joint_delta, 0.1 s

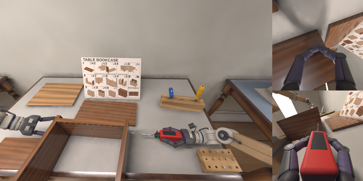R joints 31 43 -67 68 -33 59 126, 332 -142 70, 5 100 -5, 94 -6 -34, 34, tips 0 -24 145, 0 27 146. L joints 68 71 -100 71 -39 49 -93, 372 409 76, 19 -72 -66, 93 -7 35, 0, tips 0 11 144, 0 -2 144. Torso joints 526. Base. Head 0 44. Camera 101 1 620, 72 0 -70, 0 -100 0

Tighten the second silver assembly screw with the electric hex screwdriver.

R499499503505500493502485t500539477i500444462 L500500500501500500500500t500501500i500498501 B500500500
